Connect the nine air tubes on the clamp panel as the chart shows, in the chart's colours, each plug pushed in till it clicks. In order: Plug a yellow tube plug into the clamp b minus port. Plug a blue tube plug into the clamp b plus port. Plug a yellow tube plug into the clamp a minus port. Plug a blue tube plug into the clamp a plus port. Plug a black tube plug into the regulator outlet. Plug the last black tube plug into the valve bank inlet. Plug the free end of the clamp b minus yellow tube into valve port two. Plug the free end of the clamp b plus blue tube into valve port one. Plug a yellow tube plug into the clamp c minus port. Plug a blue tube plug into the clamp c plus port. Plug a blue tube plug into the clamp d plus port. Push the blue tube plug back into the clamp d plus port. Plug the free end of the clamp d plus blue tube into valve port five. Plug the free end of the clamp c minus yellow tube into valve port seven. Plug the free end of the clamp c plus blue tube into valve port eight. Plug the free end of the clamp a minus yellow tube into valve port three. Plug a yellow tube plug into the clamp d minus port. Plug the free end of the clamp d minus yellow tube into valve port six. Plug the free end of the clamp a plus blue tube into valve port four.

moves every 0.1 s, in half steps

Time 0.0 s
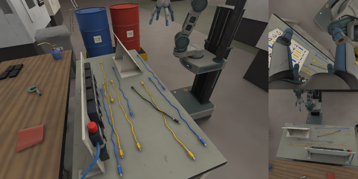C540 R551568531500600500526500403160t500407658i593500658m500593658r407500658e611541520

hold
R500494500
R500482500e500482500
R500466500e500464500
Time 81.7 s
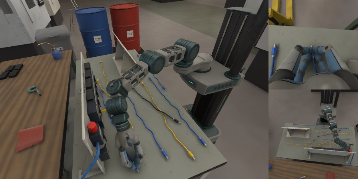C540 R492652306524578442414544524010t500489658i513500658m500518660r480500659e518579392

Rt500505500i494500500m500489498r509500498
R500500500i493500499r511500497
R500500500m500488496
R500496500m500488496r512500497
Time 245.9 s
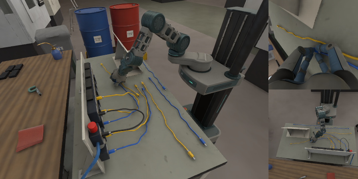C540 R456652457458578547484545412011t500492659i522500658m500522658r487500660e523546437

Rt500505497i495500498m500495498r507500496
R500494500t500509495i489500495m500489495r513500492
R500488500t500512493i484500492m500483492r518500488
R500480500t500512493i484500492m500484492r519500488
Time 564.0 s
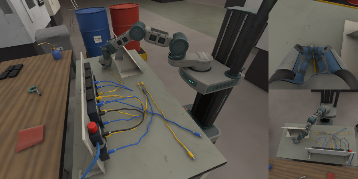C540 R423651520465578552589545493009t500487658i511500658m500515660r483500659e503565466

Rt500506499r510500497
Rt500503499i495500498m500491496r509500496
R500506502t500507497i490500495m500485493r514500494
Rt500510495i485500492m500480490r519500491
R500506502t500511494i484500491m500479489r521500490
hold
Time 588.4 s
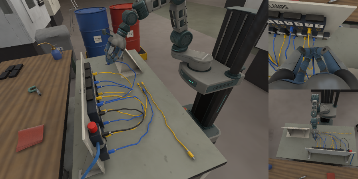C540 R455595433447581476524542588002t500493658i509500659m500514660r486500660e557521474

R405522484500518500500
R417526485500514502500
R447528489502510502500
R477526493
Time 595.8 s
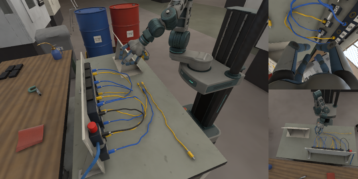C540 R481598435429570507430429510033t500474658i526500657m500526657r474500657e570518472

R535516497557454492500
R533516497557454490500
R533516499557454490500
R532514494558454488500
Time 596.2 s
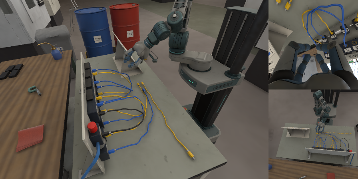C540 R488601435431571513432441457033t500474658i526500657m500526657r474500657e570518470

R531516496556454485500
R529516496556454485500
R529516496557454483500e501506478
R528516494555454483500
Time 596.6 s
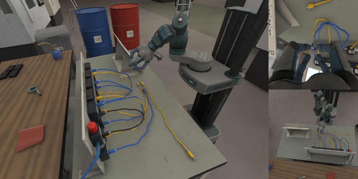C540 R495605434433572519449474418033t500474658i526500657m500526657r474500657e569518466

R529516496553454481500
R526516491553454481500
R526522493554454479500
R526530495554452479500
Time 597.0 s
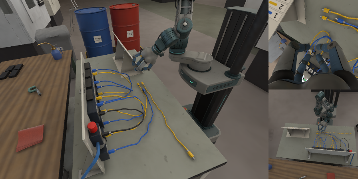C540 R501609433436573525479515403033t500474658i526500657m500526657r474500657e568519461

R524542493552452476500
R524554491548456475500e498516451
R527574489537470479500e499526436
R530588492523484486500
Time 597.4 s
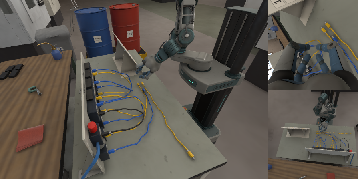C540 R506622431440574531510545411033t500474658i526500657m500526657r474500657e567522450

R520580490510496492500
R512558492503502496500
R506532499
R504516499498502500500
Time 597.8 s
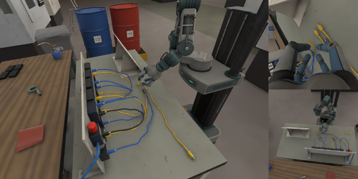C540 R509633430441574533511548413033t500474658i526500657m500526657r474500657e566527439

hold
R500502500
hold
hold
R500500500
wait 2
R496498507500512498500
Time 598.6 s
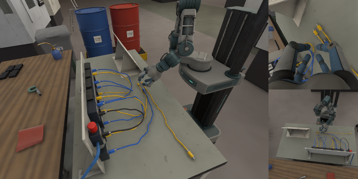C540 R509633430442574533510547412033t500474658i526500657m500526657r474500657e565527439

R490498516500524498500
R485498521498530498500
R485496523498534498500
R486496526498536498500
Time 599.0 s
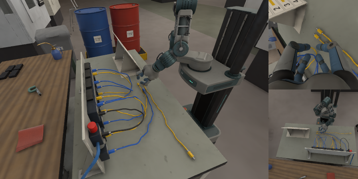C540 R507633434451575544493547412033t500474658i526500657m500526657r474500657e561528437

R485496523498536500500
R485496523498536500500
R485496523498536500500
R485498523498534498500
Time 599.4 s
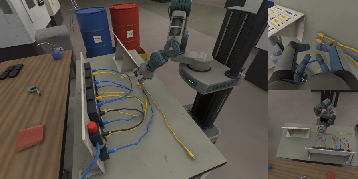C540 R504632440465577554470545416033t500474658i526500657m500526657r474500657e556530436

R484498525498534498500
R484506525498536500500
R487520524498534500500
R490548516500522500500
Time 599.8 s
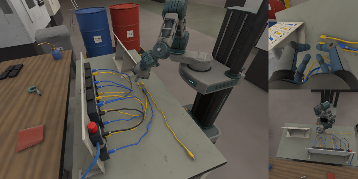C540 R501634445480578560451545425033t500474658i526500657m500526657r474500657e548533435

R496570509e474544480
R499570506
R498558508498500500500
R499542506
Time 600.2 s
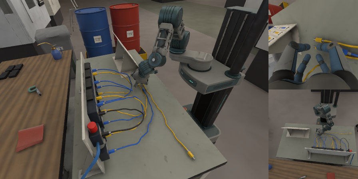C540 R501647447483577561447545428033t500474658i526500657m500526657r474500657e543541431

R499530504
R500514502
hold
R500500500
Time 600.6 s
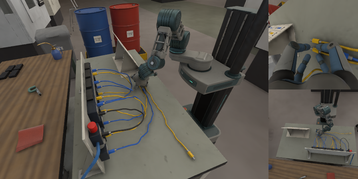C540 R500651447483578561448545428033t500474658i526500657m500526657r474500657e542543430

hold
hold
Rt500505500i495500500m500495500r504500500
R500500500
Rt500505500i495500500m500495500r504500500
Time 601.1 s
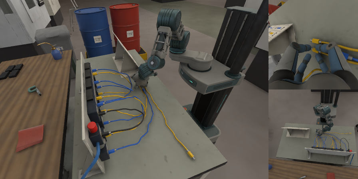C540 R500651447483578560448545427025t500478658i522500657m500522657r477500657e542543430

Rt500505500i495500500m500495500r504500500
Rt500505500i495500500m500495500r504500500
Rt500505500i495500500m500495500r504500500
Rt500505500i495500500m500495500r504500500
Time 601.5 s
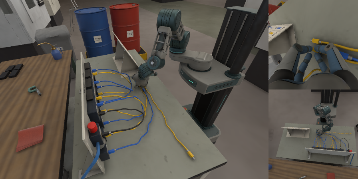C540 R500651447483578560448545427014t500484658i518500658m500518658r482500657e542543430

Rt500505500i494500500m500494500r504500501
Rt500506499i493500499m500493499r504500500
Rt500506500i492500499m500492499r505500500
Rt500505500i491500498m500491498r505500500
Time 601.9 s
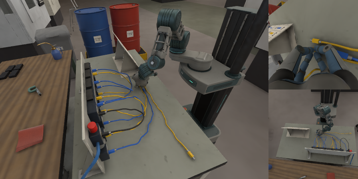C540 R500651447483578560448545427006t500491658i516500660m500516660r486500658e542543430

Rt500504500i490500498m500490498r505500500
Ri490500497r506500499
R500504502i490500497m500490497r507500499
R500506502t500505498i489500495m500489495r506500497
R500508502t500508496i484500492m500484492r511500494
Rt500511494i479500489m500479489r515500491
Ri479500489m500479489r516500491
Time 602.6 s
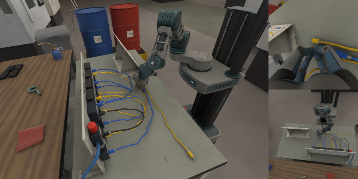C540 R500651447482578560448544427002t500493658i514500661m500514661r489500658e542543430

hold
Rr515500492
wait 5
R499506504
R499504504
R499500504
R499498504
R500496502
R500494500
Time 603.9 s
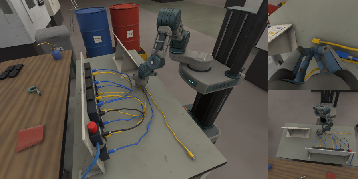C540 R500651447483578560448545427002t500493658i515500661m500514661r489500658e542543430

hold
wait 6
R500498500t500516491i470500482m500470482r524500485
Rt500524484i459500470m500459470r535500474
R500498500t500527481i455500465m500455465r539500469
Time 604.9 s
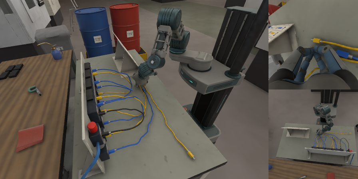C540 R500650447483578560448545427001t500494658i514500661m500514661r489500658e542542431

R500496500i455500464m500455464r539500469
R500494500
R500494500
R500492500
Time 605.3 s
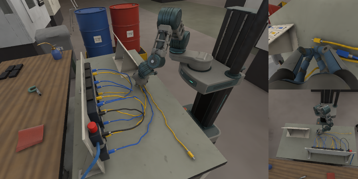C540 R500649447483578560448545427000t500496657i514500660m500514661r489500658e543542431

hold
hold
hold
R502474498500498500500
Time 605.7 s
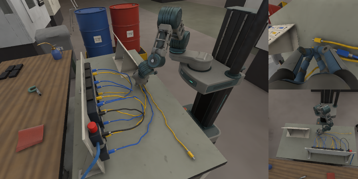C540 R500648447483578560448545427000t500496657i514500660m500514661r489500658e543541431

R507446495500494500500
R520428490500484500500
R532426482500474500500
R541426478502468500500
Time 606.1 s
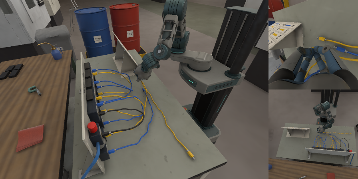C540 R504635445476578558456544422000t500496657i514500660m500514661r489500658e551532437

R544428476502464500500
R540430474502464500500
R537436471500464500500
R530442465500464498500
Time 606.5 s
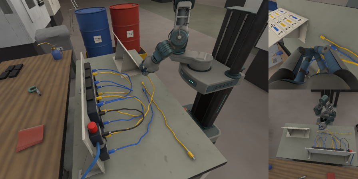C540 R512620439461578549478544413000t500496657i514500660m500514661r489500658e564522447

R520446461502462498500
R513450458502462500500
R511456457502464500500
R507458457500464500500
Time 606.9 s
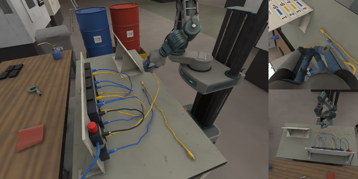C540 R516610430449578537503544410000t500496657i514500660m500514661r489500658e568519455

R506458454500464500500
R506458454500462500500
R506458454502462500500
R505458456502462500500
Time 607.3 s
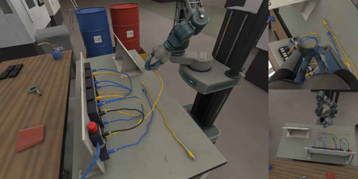C540 R517601421441578522527544415000t500496657i514500660m500514661r489500658e568518460

R504458454500462500500
R496458452498464500500
R484460450500464500500
R457470444500468500500
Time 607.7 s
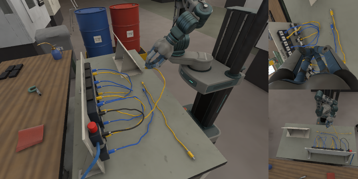C540 R516593411438578507547544423000t500496657i514500660m500514661r489500658e567517465

R431480440500472498500
R412492441498476498500
R407500446498478498500
R404510449498480498500
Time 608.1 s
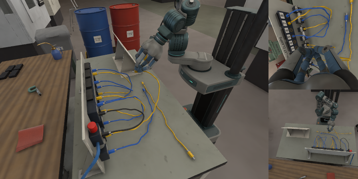C540 R499590397440580495563543436000t500496657i514500660m500514661r489500658e566518459

R404516451498482500500
R402520453498484500500e461518453
R403520455498486500500
R402522459498486500500
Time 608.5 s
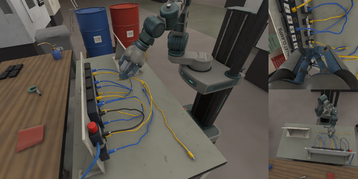C540 R479593387442581488571543444000t500496657i514500660m500514661r489500658e558521448

R403522457498486500500
R412524463498488500500
R425528470498490500500
R453530482
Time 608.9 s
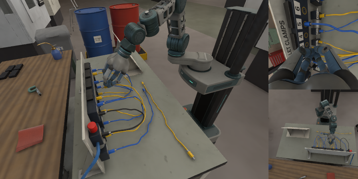C540 R461598379444581483576542450000t500496657i514500660m500514661r489500658e546526438

R477530491
R495522497
R498514502
hold
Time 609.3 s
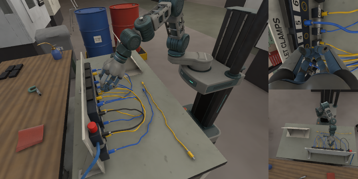C540 R458603378444581482576542450000t500496657i514500660m500514661r489500658e543528436

R500504500500498500500
hold
hold
hold
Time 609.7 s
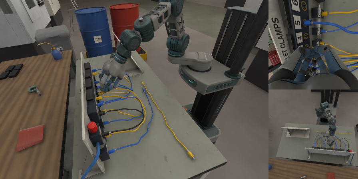C540 R457603378444581482576542451000t500496657i514500660m500514661r489500658e543528436

R491498496
R479498492
R477500491500498498500
R481500494
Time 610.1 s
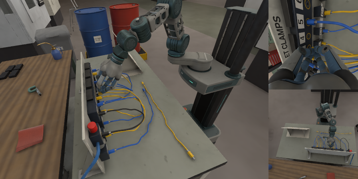C540 R454603376445581481577541452000t500496657i514500660m500514661r489500658e541530434

R483498494
R481498494
hold
hold
